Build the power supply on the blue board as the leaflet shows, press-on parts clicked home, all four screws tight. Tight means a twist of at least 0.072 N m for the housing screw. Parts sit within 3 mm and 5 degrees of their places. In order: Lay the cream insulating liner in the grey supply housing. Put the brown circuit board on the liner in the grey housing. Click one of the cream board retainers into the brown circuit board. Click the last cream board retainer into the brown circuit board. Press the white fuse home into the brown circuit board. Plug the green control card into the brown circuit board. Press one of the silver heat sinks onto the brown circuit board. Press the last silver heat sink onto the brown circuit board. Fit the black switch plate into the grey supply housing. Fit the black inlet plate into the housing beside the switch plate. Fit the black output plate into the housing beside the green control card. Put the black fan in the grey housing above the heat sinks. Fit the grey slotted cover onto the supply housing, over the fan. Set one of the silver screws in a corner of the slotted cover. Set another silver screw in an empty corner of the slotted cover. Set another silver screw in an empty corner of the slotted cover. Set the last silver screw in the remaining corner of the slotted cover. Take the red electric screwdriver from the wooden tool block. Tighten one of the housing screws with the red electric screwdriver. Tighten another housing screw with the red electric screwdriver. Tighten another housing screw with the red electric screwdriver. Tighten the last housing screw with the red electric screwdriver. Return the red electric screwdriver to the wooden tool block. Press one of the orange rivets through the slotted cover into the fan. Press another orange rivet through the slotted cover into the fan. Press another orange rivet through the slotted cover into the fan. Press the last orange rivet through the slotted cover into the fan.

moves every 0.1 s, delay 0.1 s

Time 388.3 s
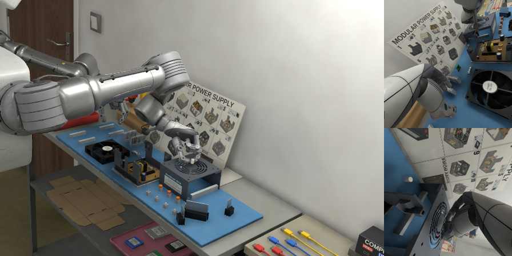C524 R517707636534564432590500544000t518540622i520561624m507548568r489547561e491618593 L440707710500600500400500494044t514479634i525419635m507419636r489457571e327642707

R500504499t505515493
R500505498t505515493
R500504498t505515493
R500503498t505515493
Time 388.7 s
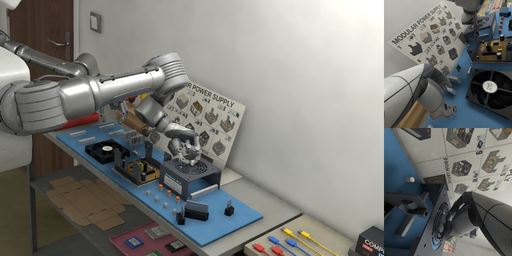C524 R517709636534564432590500544000t518540622i520561624m507548568r489547561e491619594 L440707710500600500400500494044t514479634i525419635m507419636r489457571e327642708

R500503498t505515493
Rt506513495i502488494
Rt505514494i502487493
Rt505515493i502486492
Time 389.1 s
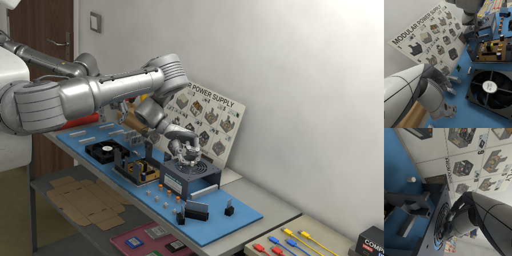C524 R517710636534564432590499544000t518540622i520561624m507548568r489547561e491620594 L440707710500600500400500494044t514479634i525419635m507419636r489457571e327642707

Rt505515493
Rt504511495i502489494
Rt502504499i501496499
Rt500499500i501500500
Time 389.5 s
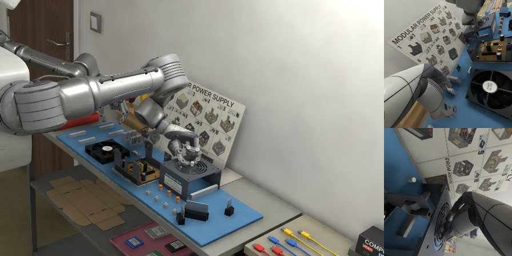C524 R517710636534564432590499544000t518540622i519561624m507548568r489547561e491620594 L440707710500600500400500494044t514479634i525419635m507419636r489457571e328642708

Ri500501500
Rt500499500i500502500
Rt500499500
Rt499496500i499505501
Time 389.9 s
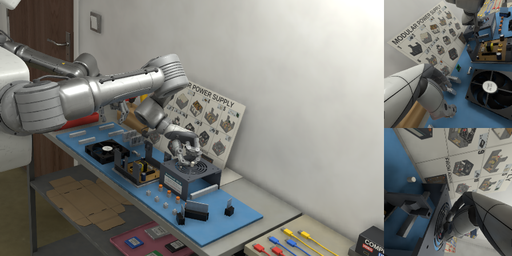C524 R517710636534564432590499544000t518539622i519561623m507548568r489547561e491620594 L440707710500600500400500494044t514479634i525419635m507419636r489457571e328642708

Rt499492500i499509501m500499504r500499503
Rt499491500i499511501m500499507r500499506
Rt499493500i499509501m500498508r500499506
Rt500498500i499507501m500500507r500499506
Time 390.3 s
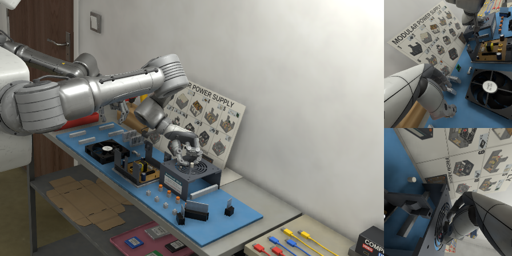C524 R517710636534564432590499544008t517533622i518567623m507547571r489546563e491620594 L440707710500600500400500494044t514479634i525419636m507419636r489457571e327642707

Rt500501500m500500505r500498505
Rt500502500
Ri500501500m500500502r500499502
Rt500507498i501493498m500500499r500500499
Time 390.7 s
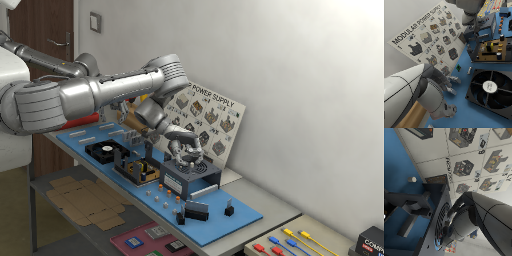C524 R517710636534564432590499544013t516531622i517573624m507547579r489543571e491620594 L440707710500600500400500494044t514479634i525419635m507419636r489457571e327642708

Rt501512496i502487495m500500497r500500497
Rt501514495i503485494
R499497499t500509498i501490497m500500497r500500497
R498494500t499503501i500497501m500500497r500500497
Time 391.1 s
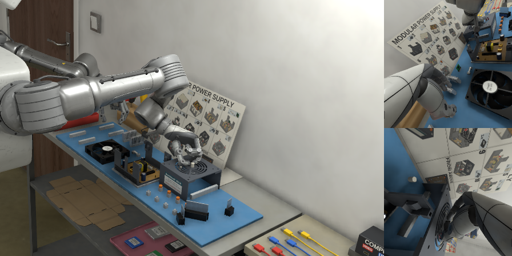C524 R517711636534564432590500544000t518540619i519563620m507547576r489543568e491620594 L440707710500600500400500494044t514479634i525419635m507419636r489457571e327642708

R498491501t499497502i499503503m500500497r500500497
R499490501t499495502i499506503m500500497r500501497
R500488500t499493501i499506502m500501500r500501500
R500487499t500496501i500502501m500500503r500499506
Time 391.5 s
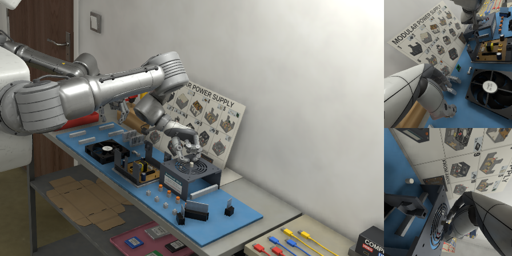C524 R516707637534564432590500544004t517537622i518566623m507547573r489544564e490618594 L440707710500600500400500494044t514479634i525419635m507419636r489457571e327642707

R500490499t500497500i500501500m500500507r500499506
R500495498501501500500i500501500r500500505
R500497498503502501500
R500496498504503501500r500500501
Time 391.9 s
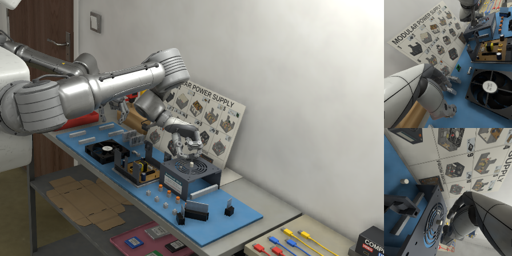C524 R516704637534565432590499544008t517533622i518569624m507547579r489544571e491616593 L440707710500600500400500494044t514479634i525419636m507419636r489457571e327642708

R500496498505504501500
R501496498506505501500
R501497497508506501500
R501497497509507501500e507502492
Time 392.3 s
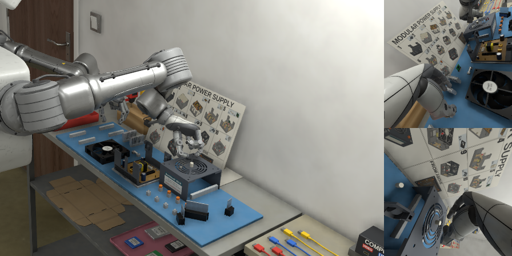C524 R516703637529571435592497538009t517533622i518569624m507547579r489543571e492614591 L440707710500600500400500494044t514479634i525419636m507419636r489457571e327642707

R501497496511508501500
R502497496512509502500
R502497496513509502500
R501497496514510502500
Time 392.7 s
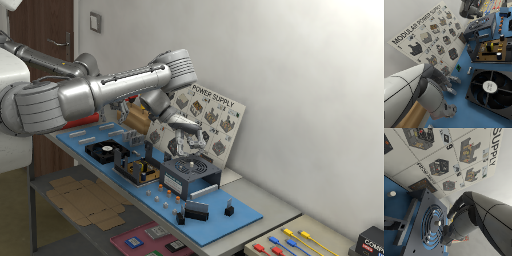C524 R517702637520581445596493526009t517533622i518569624m507547579r489543571e496614587 L440707710500600500400500494044t514479634i525419636m507419636r489457571e327642708

R501498496514511502500
R501498496514511503500
R502498495513509502500
R501498496511508502500
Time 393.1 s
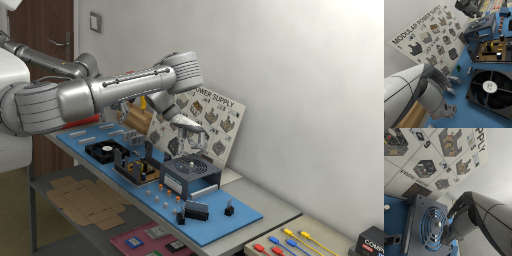C524 R517702636511591460599492510009t517533622i518569624m507547579r489543571e500613581 L440707710500600500400500494044t514479634i525419635m507419636r489457571e327642708

R501499497510507502500
R501499497509507502500
R501499496509507501500
R500499496510507501500
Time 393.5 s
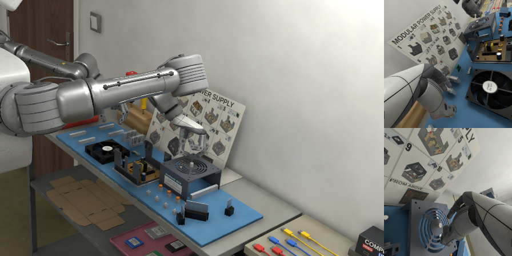C524 R517702636506596473600493498009t517533622i518569624m507547579r489543571e504613576 L440707710500600500400500494044t514479634i525419636m507419636r489457571e327642708

R500499496510507502500
R501498496510507502500
R501498496510507502500
R500499496509507501500
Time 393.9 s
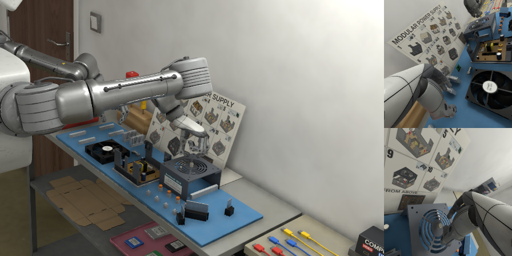C524 R517702635502599487599496487009t517533622i518569624m507547579r489543571e507613570 L440707710500600500400500494044t514479634i525419635m507419636r489457571e327642708

R500499496509507501500
R501499497509507502500
R501499497506504501500
R500500498
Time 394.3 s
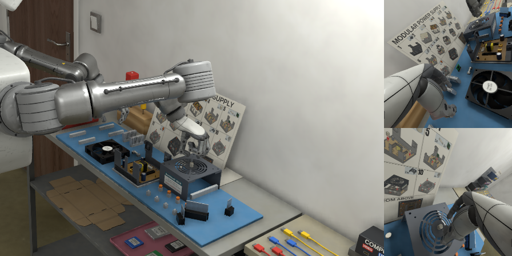C524 R517702635500600499597500477009t517533622i518569624m507547579r489543571e509613566 L440707710500600500400500494044t514479634i525419636m507419636r489457571e327642708

hold
hold
hold
R499506499500501501500
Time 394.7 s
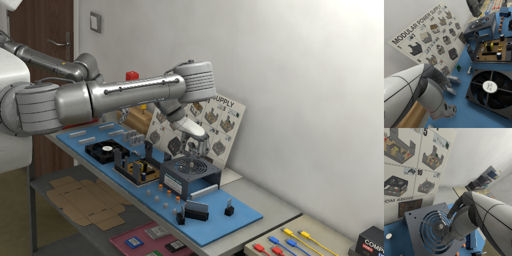C524 R517702635501600500597499477009t517533622i518569624m507547579r489543571e509613565 L440707710500600500400500494044t514479634i525419635m507419636r489457571e327642708

R499512499
R499513499
R499511499
R500510499
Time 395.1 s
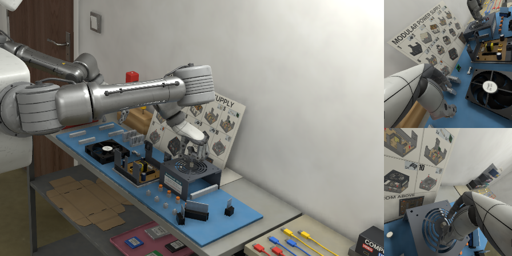C524 R517707635500600500597500476009t517533622i518569624m507547579r489543571e509616566 L440707710500600500400500494044t514479634i525419636m507419636r489457571e327642708

R500509499
R500505499
hold
hold
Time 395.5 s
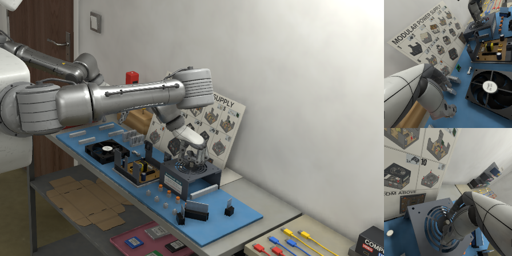C524 R517710636500600500597500476009t517533622i518569624m507547579r489543571e509618567 L440707710500600500400500494044t514479634i525419636m507419636r489457571e327642708

Rt500501500i500498500
R500499498t501505500i501495500
hold
Rt501505500i501495500
Rt501504500i500495500
Rt500501500i499497500
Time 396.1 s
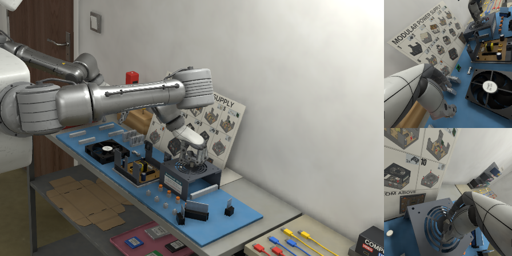C524 R517710635500600500597500476001t518538622i519564624m507547580r489543571e509618567 L440707710500600500400500494044t514479634i525419635m507419636r489457571e327642708

Rt500503499i500497498
Rt500506497i501494496m500500497r500500497
Rt501509496i502492495
Rt500508497m500500496r500500497
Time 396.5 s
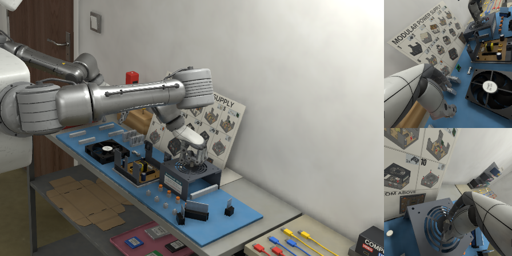C524 R517710635500600500597500476000t518538622i519562623m507547578r489543570e509618567 L440707710500600500400500494044t514479634i525419635m507419636r489457571e327642708

Rt500507499i501494498m500500497r500500497
Rt500504499i500497499m500500497r500500497
Rt500503499i500498499m500500497r500500497
R500495499t500503499m500500497r500501497
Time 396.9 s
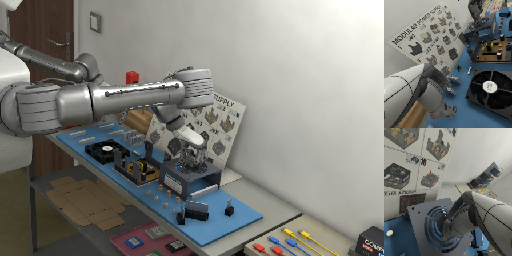C524 R517710635500600500597500476000t518539622i519563624m507547574r490543566e509618567 L440707710500600500400500494044t514479634i525419635m507419636r489457571e327642708

R500491499t500503499m500501498
R500489498t500503500i501496499r500501499
R499490498
hold
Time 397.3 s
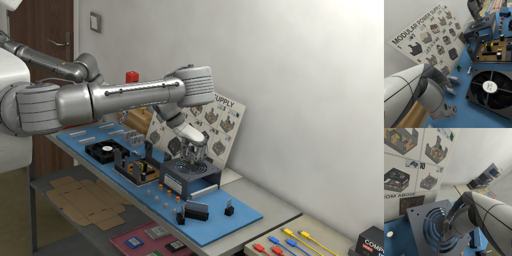C524 R517707636500600500597500476000t518539622i519563624m507548571r489545563e509617566 L440707710500600500400500494044t514479634i525419636m507419636r489457571e327642708

hold
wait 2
R500499498
R495496501
R485491507
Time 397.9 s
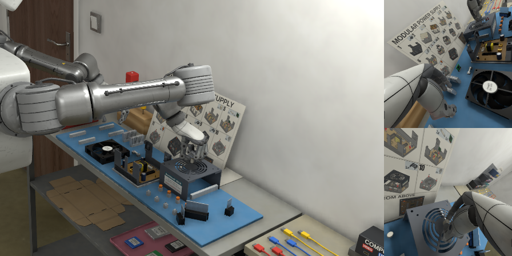C524 R517706636500600500597500476001t518538623i519563624m507548571r489545563e509616566 L440707710500600500400500494044t514479634i525419635m507419636r489457571e327642708

R473491513
R464497519
R459504521
R458506522
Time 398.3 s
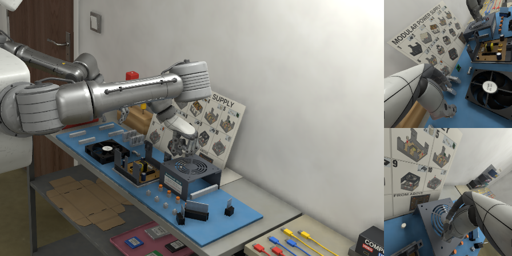C524 R507704641500600500597500476001t518538623i519563624m507548571r489545563e506615573 L440707710500600500400500494044t514479634i525419635m507419636r489457571e327642708

R459506521t500505498i500496498r500501500
R459506521t500505498i500495498m500500498r500501499
R459506520t500506497i501494497r499501498
R459506521t500507497i501493497m500501497
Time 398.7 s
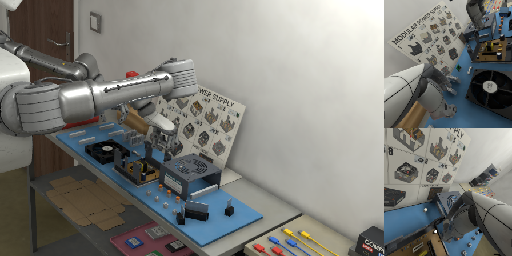C524 R490707651500600500597500476000t518539622i519563624m507548571r489545563e497619586 L440707710500600500400500494044t514479634i525419635m507419636r489457571e327642708

R460506521t500508497r500501498
R461506520t500508497i501492496
R466509516t500508497
R475515511t500508498
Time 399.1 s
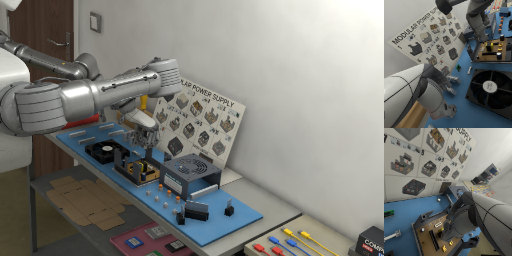C524 R474710661500600499597500476000t518539621i519562624m507549568r489546561e486624599 L440707710500600500400500494044t514479634i525419635m507419636r489457571e327642708

R486521506t500508498
R495525501t500508498
R499520499t500508497
R500510498t499505498i501495498
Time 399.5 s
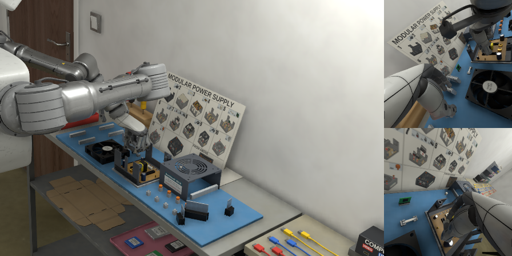C524 R467718665500600499597500476000t518540622i519562623m507549568r489547561e479630604 L440707710500600500400500494044t514479634i525419635m507419636r489457571e328642708

Rt499503499i501497499
Rt499503499m500499501r500499501
Rt499503499m500499502r500499502
Rt499503499
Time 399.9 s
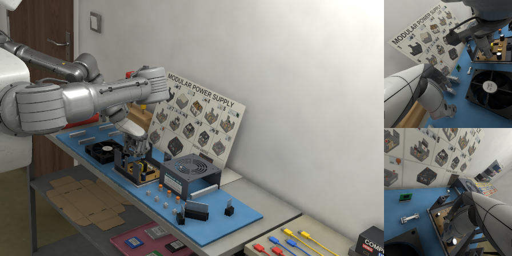C524 R467721665500600500597500476001t518539622i519563624m507549568r489546561e479632604 L440707710500600500400500494044t514479634i525419635m507419636r489457571e327642708

Rt499503499m500500502
R500501499t499503499r500500501
R500505499t499503499
R500508499t499503499
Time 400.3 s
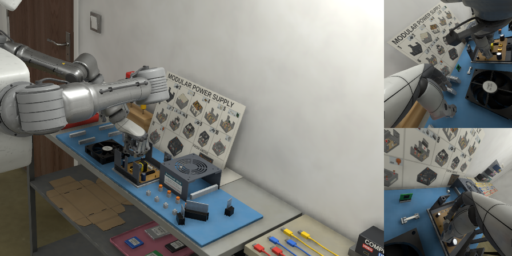C524 R467721665500600500597500476000t518539622i519563624m507548571r489546563e479632604 L440707710500600500400500494044t514479634i525419636m507419636r489457571e327642708

R500508499t499504499
R499506499t499504499
R499504498t499503499
R499502498t499503499
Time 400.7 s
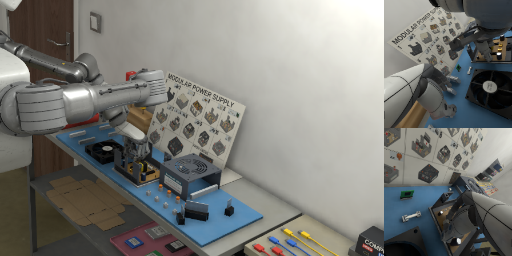C524 R467725666500600500597500476000t518539622i519563624m507548571r489546563e478634604 L440707710500600500400500494044t514479634i525419635m507419636r489457571e327642708

R500501498t499503499
R500501499t499504499
R500501499t499504499
R500501499t499503499
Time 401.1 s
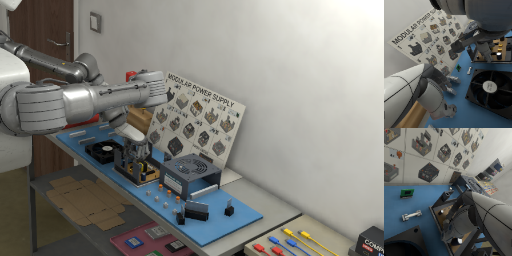C524 R467726666500600500597500476000t518539622i519563624m507548571r489546563e478635604 L440707710500600500400500494044t514479634i525419635m507419636r489457571e327642708

Rt499503499
R500499498t499503499
Rt499504499
Rt499504499
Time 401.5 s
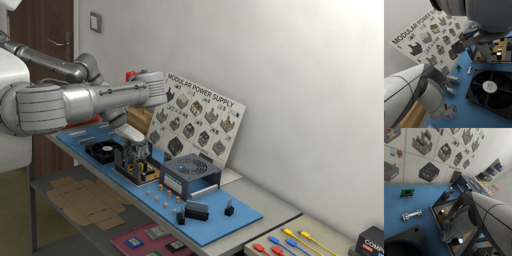C524 R467726666500600500597500476001t518539622i519563624m507548571r489546563e478635604 L440707710500600500400500494044t514479634i525419635m507419636r489457571e327642708

Rt499504499
R500500499t499503499
R500501499t499503499
R500501498t499504499
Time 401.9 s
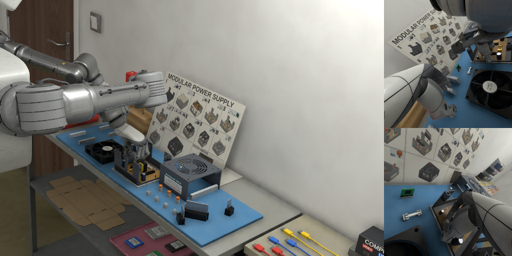C524 R467726666500600500597500476001t518539622i519563624m507548571r489546563e478635604 L440707710500600500400500494044t514479634i525419636m507419636r489457571e327642708

R500501498t499504499
Rt499504499
Rt499504499
Rt499504499
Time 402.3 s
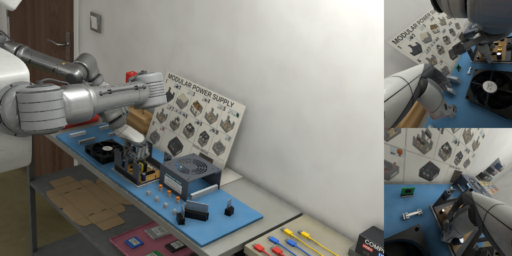C524 R467727666500600500597500476001t518539622i519563624m507548571r489546563e477636605 L440707710500600500400500494044t514479634i525419635m507419636r489457571e327642708

Rt499504499
Rt499502499i500498499
Rt500500499i500499500
Rt500499500i500501500
hold
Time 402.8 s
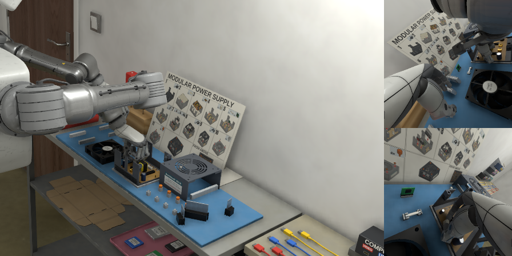C524 R467727666500600500597500476001t518538622i519563624m507548571r489546563e477636604 L440707710500600500400500494044t514479634i525419635m507419636r489457571e327642708

Rt500499500i500502500
Rt500499500
Rt500498500i500502500
hold
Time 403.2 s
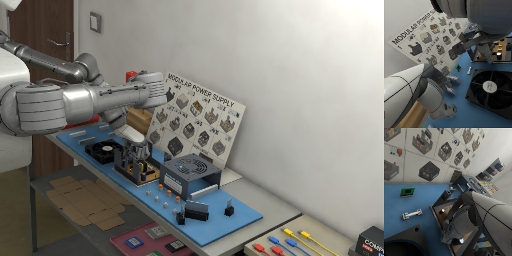C524 R467727665500600500597500476004t517537622i519565624m507548571r489546563e478636604 L440707710500600500400500494044t514479634i525419636m507419636r489457571e327642708

R500497499m500500501r500499501
R500493499m500499505r500499504
R500490499i499500500m499500506r500499505
R500490500m499500506r500499506
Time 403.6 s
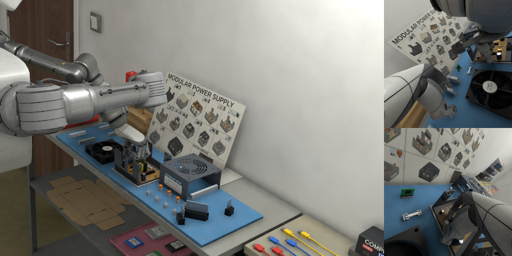C524 R467726666500600500597500476005t517535622i519566624m507548573r489545565e478635604 L440707710500600500400500494044t514479634i525419636m507419636r489457571e327642708

R500492500m500500504
Rm500500502r500499503
Rm500500502
hold
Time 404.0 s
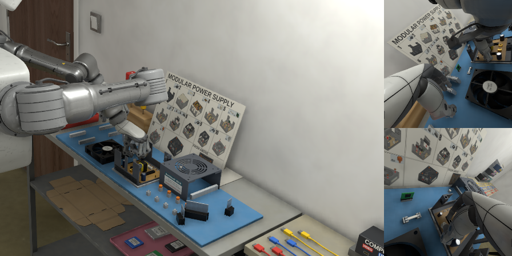C524 R467723666500600500597500476005t517535622i518566624m507547579r489544571e478633604 L440707710500600500400500494044t514479634i525419635m507419636r489457571e327642708

hold
Rt501503500i501496500
Rt501505500i501495500
Ri501494500
Rt501505500i500494500
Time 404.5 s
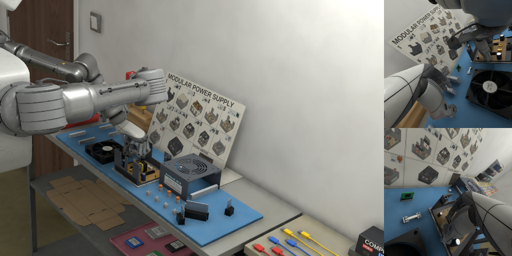C524 R467723666500600500597500476002t518538622i519564624m507547580r489543571e478633604 L440707710500600500400500494044t514479634i525419636m507419636r489457571e327642708

Rt501505500i500494500
Rt501505500i501495499
Rt500501500i500498499
Rt500506498i501493497m500500499r500500499
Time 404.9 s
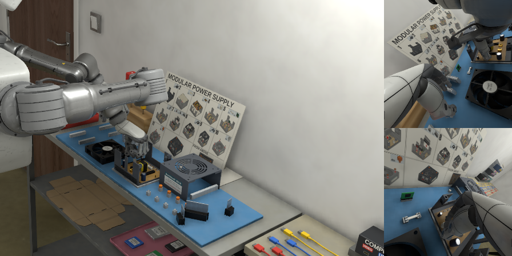C524 R467723666500600500597500476000t518543623i520557624m507547580r489543571e478633604 L440707710500600500400500494044t514479634i525419636m507419636r489457571e327642708

Rt501508497i502491496m500500496r500500497
Rt501509496i502491495
R500500499t500503499i500497498m500500497r500500497
R500502499t500502499m500500497r500500497
R500504498m500500497r500500497
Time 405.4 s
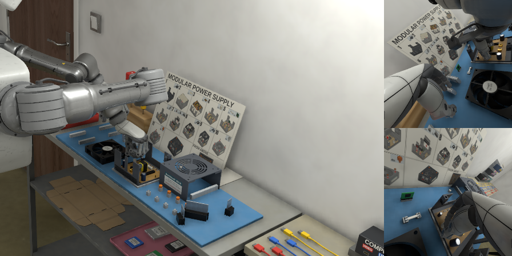C524 R467723666500600500597500476000t519544622i520556624m507547576r489543568e478633604 L440707710500600500400500494044t514479634i525419636m507419636r489457571e327642708

R500505498i501497499r500501498
R500505499i501498499
R499506499t501502499
R499508498t501506498i501495498m500500501
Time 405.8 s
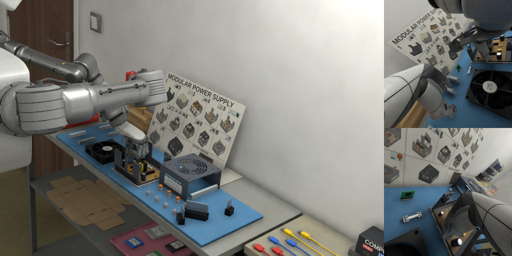C524 R467725666500600500597500476000t519543622i520556623m507547573r489544565e478635605 L440707710500600500400500494044t514479634i525419635m507419636r489457571e327642708

R500509498t503514494i502487493
R500510498t505521490i504480487m500500498r500501498
R500509498m500500497
Rt502522491m500500497r500501497
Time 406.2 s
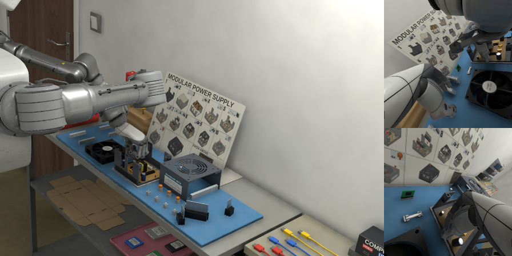C524 R467726666500600500597500476000t519544620i520554621m507547573r489544565e477635605 L440707710500600500400500494044t514479634i525419635m507419636r489457571e328642708

Rt502521492i504482490m500500497r500501497
Rt499496502i499503503m500500509r500498508
Rt500499502i500501503
R500510498t500500502
